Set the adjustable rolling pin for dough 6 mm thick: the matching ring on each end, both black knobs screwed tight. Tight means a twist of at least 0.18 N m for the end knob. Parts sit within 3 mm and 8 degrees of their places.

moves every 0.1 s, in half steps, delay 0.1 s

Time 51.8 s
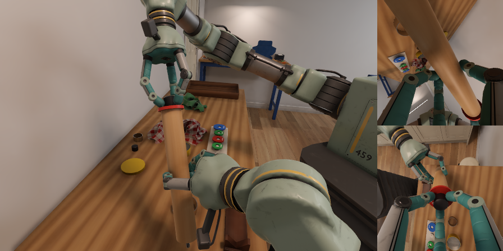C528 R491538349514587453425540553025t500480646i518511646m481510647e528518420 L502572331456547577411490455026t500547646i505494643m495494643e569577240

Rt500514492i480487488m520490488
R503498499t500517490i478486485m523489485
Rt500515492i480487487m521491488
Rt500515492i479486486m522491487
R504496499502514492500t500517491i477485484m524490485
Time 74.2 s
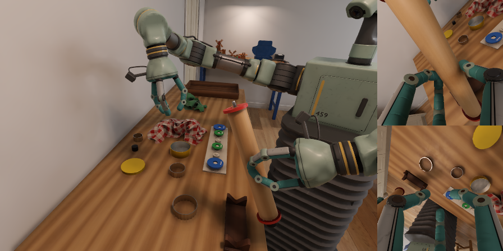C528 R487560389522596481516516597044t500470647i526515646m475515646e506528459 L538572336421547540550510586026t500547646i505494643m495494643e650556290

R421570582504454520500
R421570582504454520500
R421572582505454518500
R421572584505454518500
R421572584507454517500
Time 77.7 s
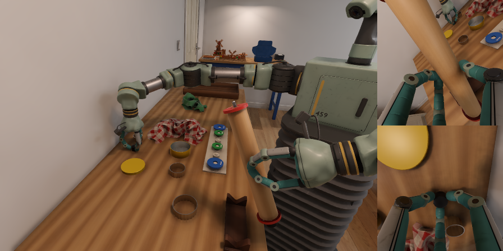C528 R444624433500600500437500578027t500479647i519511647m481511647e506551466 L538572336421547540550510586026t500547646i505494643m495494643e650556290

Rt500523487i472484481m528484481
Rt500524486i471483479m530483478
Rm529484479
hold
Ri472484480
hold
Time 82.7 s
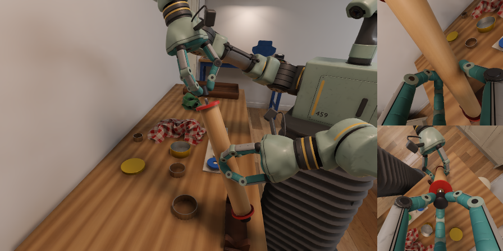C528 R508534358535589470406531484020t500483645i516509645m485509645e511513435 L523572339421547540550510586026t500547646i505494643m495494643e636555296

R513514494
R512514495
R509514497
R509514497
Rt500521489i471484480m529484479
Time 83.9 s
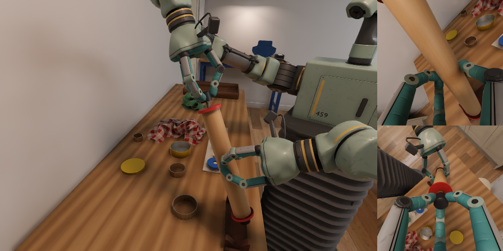C528 R510537356535588469406531484020t500483644i516510645m485509645e510515435 L523573338422548540550510586026t500547646i504494643m494494644e636556296

R479470525 L503488503
R479472525
R488480519
hold
R503494503
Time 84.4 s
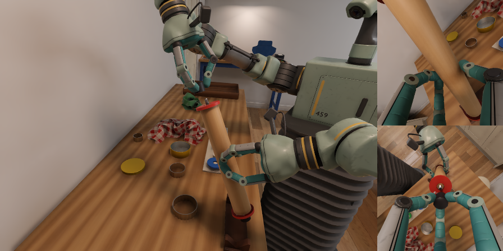C528 R506533360535589470406531484020t500483645i516509645m485509645e511512436 L523572339421547540550510586026t500547646i504494643m494494644e636555296

hold
hold
R514502490
R523510480
R529516476
R526518479
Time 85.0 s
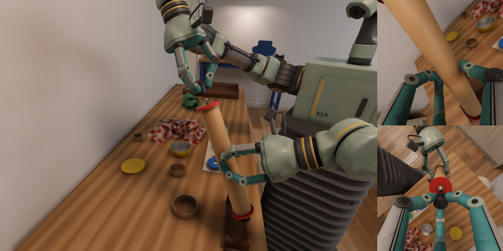C528 R507534358535589470406531484020t500483645i516509645m485509645e511512435 L523572339421547540550510586026t500547646i504494643m494494644e636555296

R519516487
R513514492
R509512497
R509510497
R507506498
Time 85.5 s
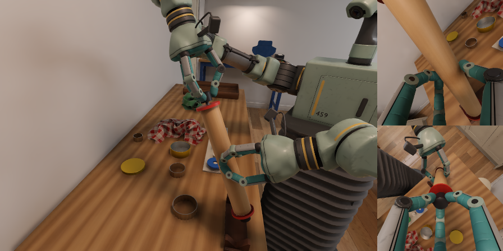C528 R510537356535589470406531484020t500483645i516509645m485509645e510515434 L523572339421547540550510586026t500547646i504494643m494494644e636555296

hold
Li478517480
hold
hold
R506498500511526491500
R506498500523556482500
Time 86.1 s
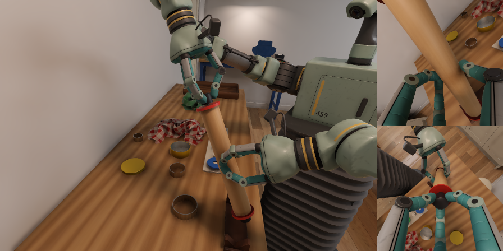C528 R510538355535589470406532484020t500483645i516510645m485509645e510516434 L523572339421547540550510586026t500547646i504493643m494494644e636555296

R506498500534588471500
R504498499543610465500
R504498499546622460500
R504498499549628457500
R504500499549628457500
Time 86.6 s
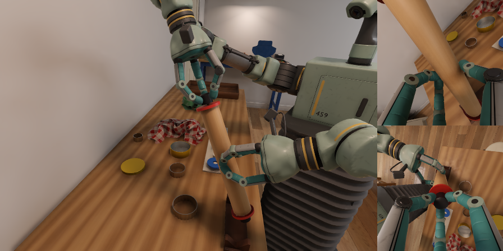C528 R510538355535589470428546552020t500483645i517509645m485509645e510516434 L523572339421547540550510586026t500547646i504494643m494494644e636555296

R504500499551628458500i470484479m529485479
R503500499551628458500
R505500497551630458500
R504500499552630456500
R504500499552630456500
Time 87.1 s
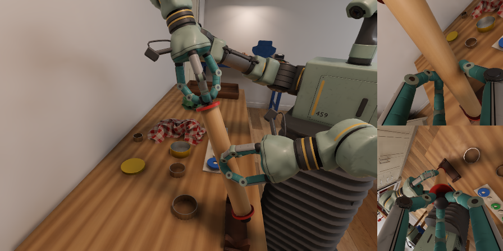C528 R510538355535589470513528595020t500483645i517509645m485510645e509517433 L523572339421547540550510586026t500547646i504494643m494494644e636555296

R504500499552628456500
R504500499551628458500
R504500499551628458500
R506500502551630458500
R506500502552630456500
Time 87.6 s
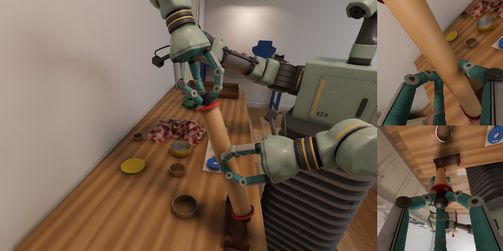C528 R510538355535589470586483549020t500483645i517509645m485510645e509518432 L523572339421547540550510586026t500547646i504494643m494494644e636555296

R506500502550630455500
R506500502550628455500e497518484
R506500502550628455500i469485478
R506500502552628456500
R506500500552628456500
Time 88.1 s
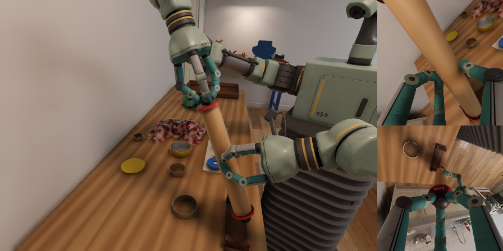C528 R510538355535589470577454456020t500483645i517510645m485510645e508521432 L523572339421547540550510586026t500547646i504494643m494494644e636555296

R506500500552628456500
R506498500550630455500
R506498500549630457500
R508498502549628457500t500516492i476488485m523487486
R508500502546614462500t500506497i491496496m508495496
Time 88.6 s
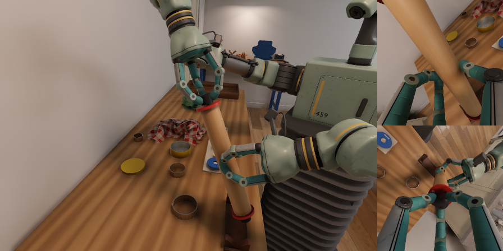C528 R510538355535589470495470405020t500483645i516510645m485510645e508523430 L523572339421547540550510586026t500547646i504493643m494494644e636555296

R506500500538596468500t500499500i501500500m500501500
R506500500524564478500t500498500i501501500m499501500
Rt500497500i502501500m498501500
R504498501506514495500t500497500i502502500m497501500
R504496501
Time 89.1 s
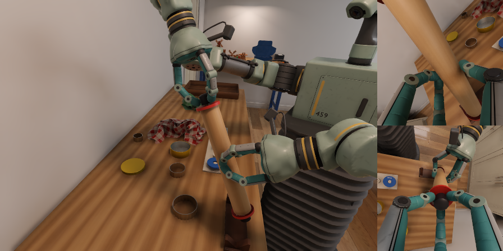C528 R510539355535589470444494418026t500480645i519511646m483512645e508525429 L523572339421547540550510586026t500547646i504493643m494494644e636555296

Rt500498500i501501500m498501500
Rt500497501i501501501m497501501
R504496501494486505500t500496501i502501501
R504496501484462512500m497501501
R504496501472432523500t500498501
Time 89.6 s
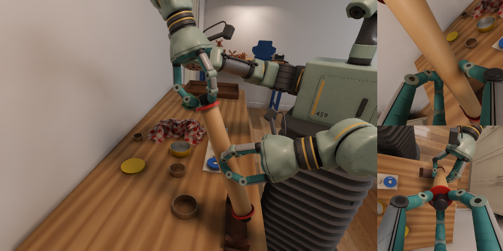C528 R510538355535589470444495418033t500476646i522513646m479513646e508525429 L523572339421547540550510586026t500547646i504494643m494494644e636555296

R504498501462406532500
R504498501456390539500
R506496502453382542500t500499500
R504496501451378541500
R504496501451376541500
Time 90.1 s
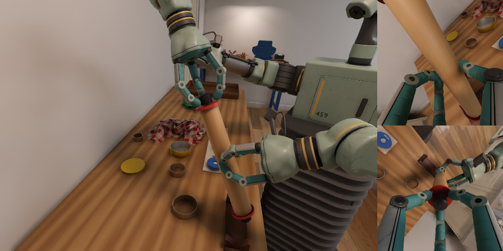C528 R510538356535589470514463408036t500474647i522513647m478513646e508523431 L523572339421547540550510586026t500547646i504494643m494494644e636555296

R504496499451376541500
R504496499451376543500
R504496501451378543500
R504496501451378543500
R504496501451378543500
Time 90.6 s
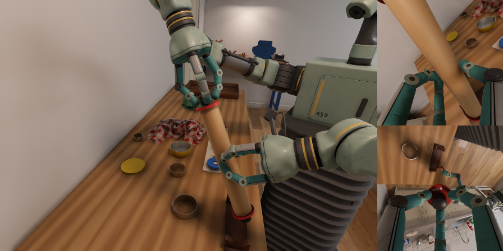C528 R510538355535589470584456469037t500473646i522513647m478513646e508520432 L523572339421547540550510586026t500547646i504494643m494494644e636555296

R504496501451376543500
R504498501453376544500
R504498501453376542500
R504496501453378542500
R504496501451376541500
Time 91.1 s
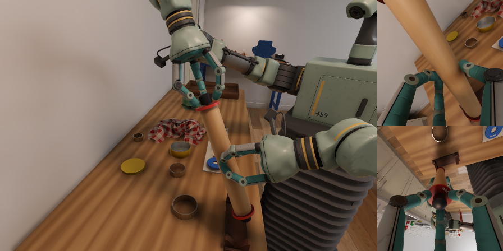C528 R510538356535589470581487558037t500473646i522513647m478513646e509518433 L523572339421547540550510586026t500547646i504494643m494494644e636555296

R504496501451376541500
R504496501451376543500
R504496501451378543500
R506496502451378543500
R504498501451376541500
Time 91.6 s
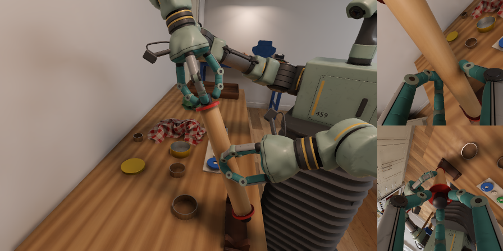C528 R510538356535589470506530595037t500473646i522513647m478513646e509517434 L523572339421547540550510586026t500547646i504494643m494494644e636555296

R504498501451376541500
R504498501451376541500t500508500i496497500m504497500
R504496501451376541500t500510500
R504496501454384540500t500505500i496497500m504497500
R504496501459398535500t500504500i495498500m504498500
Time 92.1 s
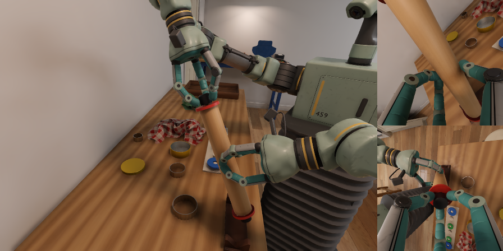C528 R510538356535589470426546549027t500481647i519511647m481511647e510516434 L523572339421547540550510586026t500547646i504494643m494494644e636555296

R504496501469422526500i496498500m504498500
R504496501482454517500t500505498i494496497m506497497
R504498501491478508500t500513493i484489490m516492491
Rt500518490i478486485m522489486
Rt500515492i481488488m519491489
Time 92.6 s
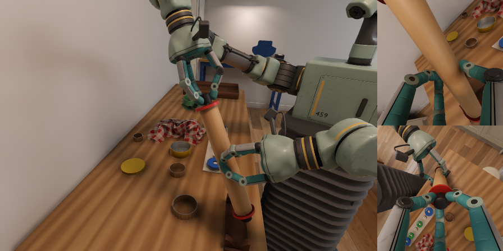C528 R510538356535589470408538506021t500483646i517510646m483509646e510515434 L523572339421547540549510586026t500547646i504494643m494494644e636555296

Ri481487488m519491489
R504496501503506499500t500516492i480486487m521490488
R504496501511526493500
R504496501520552483500
R504496499532582472500
R504496501541602465500
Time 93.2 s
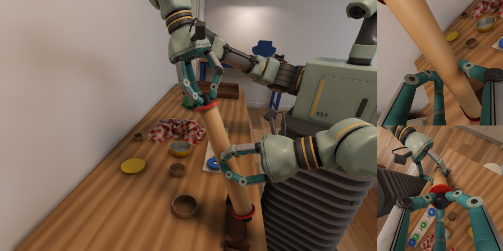C528 R510538356535589470411541518020t500484646i517509646m484509645e510515434 L523572339421547540549510586026t500547646i504493643m494494644e636555296

R504496501546616460500m519490489
R506496502548620461500
R506496502549622459500e497512489
R506496502549622459500
R504496501549624459500
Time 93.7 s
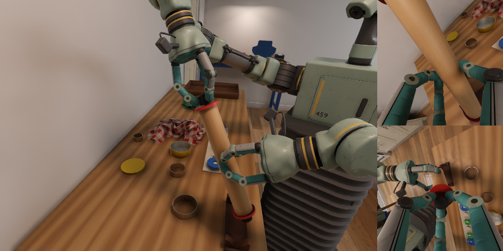C528 R510538356535589470456544578020t500484646i518509646m485510645e510516434 L523572339421547540550509586026t500547646i504494643m494494644e636555296

R504498501549624459500t500515492i478489487m517489489
R504496501549624459500
R506496502549624459500
R504496501549624459500t500516492i477488486m518489489
R506496502549624459500
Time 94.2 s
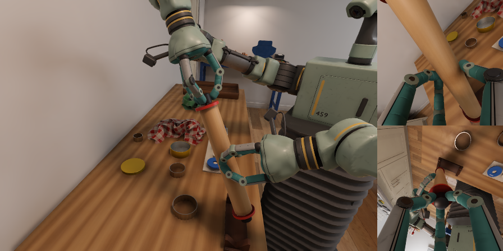C528 R510538356535589470551509585020t500484646i518509646m485509645e509518433 L523572339421547540550510586026t500547646i505494643m495494643e636555296

R504496501549622459500
R504496501549622459500
R504496499549624459500
R506496500549624459500
R506496502549624459500
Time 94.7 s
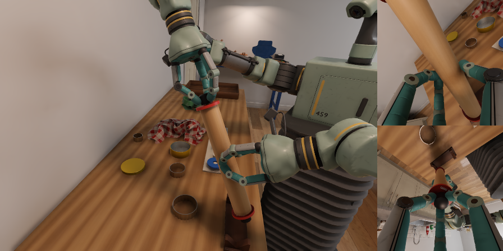C528 R510538356535589470594467513020t500484646i518509646m485509645e509519432 L523572339421547540550510586026t500547646i505494643m495494643e636555296

R504498501547624458500
R504496501547624458500
R504496501549624459500
R504496501549622459500e500516485
R504498501549622459500
